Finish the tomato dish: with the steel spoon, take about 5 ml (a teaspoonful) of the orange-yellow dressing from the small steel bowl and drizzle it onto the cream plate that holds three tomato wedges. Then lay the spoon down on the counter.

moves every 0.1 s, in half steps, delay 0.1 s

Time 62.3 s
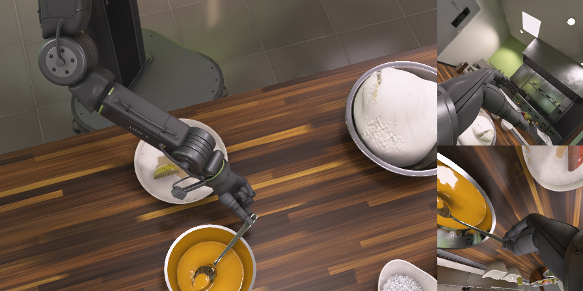C565 R520820363561525425508593537000t513534604i520542605m505542605r491536547l482535543e434760424 L579738486471494404406521527081t513510603i518411604m503411605r489410602l476412586e529769593

R498504499453502540500
R496502499473502522500
R497498501
R499496502497500503500
R501494503
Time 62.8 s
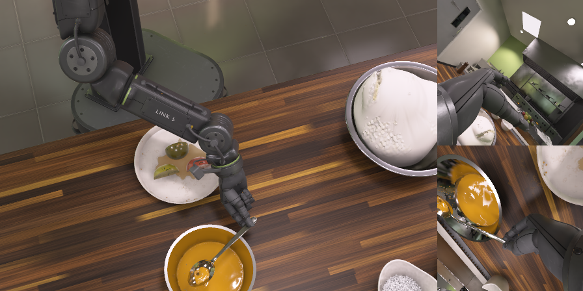C565 R520821362555516418480598506000t513534604i520542605m505542605r491536547l482535543e441764428 L579738487471494405406521527081t513510603i518411604m503411605r489410602l476412586e529769593

R501492503
R502492505
R502490505
R500490511
R495490524
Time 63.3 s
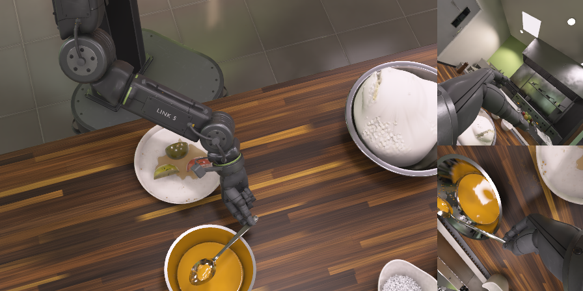C565 R521820362555517418480598506000t513534604i520542605m505542605r491536547l482535543e441764428 L579738487471494405406521527081t513510603i518411604m503411605r489410602l476412586e529769593

R492488544
R485486569
R481484591
R476484609
R477484617501500498500
